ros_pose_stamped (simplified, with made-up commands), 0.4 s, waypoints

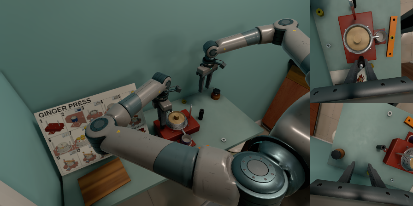R 615 -222 145, 0 0 -100, -5 100 0, 50. L 571 131 121, 0 0 -100, -99 16 0, 25. Base. Camera 52 491 841, 62 -39 -68, -56 -83 -4
right_pose: {position: {x: 0.6152, y: -0.2216, z: 0.1454}, orientation: {x: 0.026, y: -1.000, z: 0.001, w: 0.001}}
right_gripper: {position: 0.0500}
left_pose: {position: {x: 0.5706, y: 0.1306, z: 0.1205}, orientation: {x: -0.649, y: 0.761, z: 0.001, w: 0.001}}
left_gripper: {position: 0.0247}
base: {forward: 0.0000, left: 0.0000, turn_left: 0.000}

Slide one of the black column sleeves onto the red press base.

right_pose: {position: {x: 0.5882, y: -0.1947, z: 0.1522}, orientation: {x: 0.026, y: -1.000, z: 0.001, w: 0.001}}
left_pose: {position: {x: 0.5704, y: 0.1306, z: 0.1116}, orientation: {x: -0.649, y: 0.761, z: 0.001, w: 0.001}}
left_gripper: {position: 0.0367}
base: {forward: 0.0000, left: -0.0001, turn_left: 0.000}
